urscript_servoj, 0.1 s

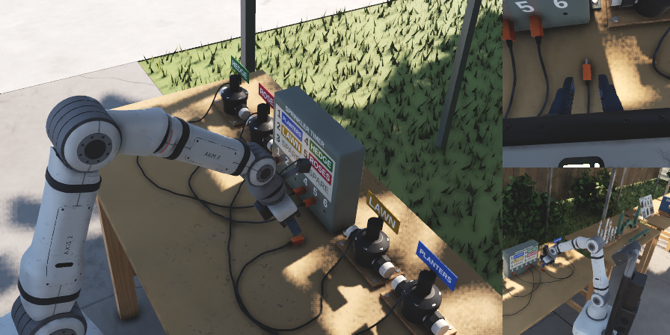R joints 12 14 113 -3 28 7, 588 -120 918, 40 -11 -91, -29 -96 -1, 33. Torso joints 365. Camera -188 -801 1905, 54 56 -63, 72 -69 0
servoj([0.2115, 0.2383, 1.9809, -0.0590, 0.4946, 0.1281])
rq_move(179)
set_torso([0.365])

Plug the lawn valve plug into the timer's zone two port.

servoj([0.2061, 0.2912, 1.9800, -0.1097, 0.4498, 0.2007])
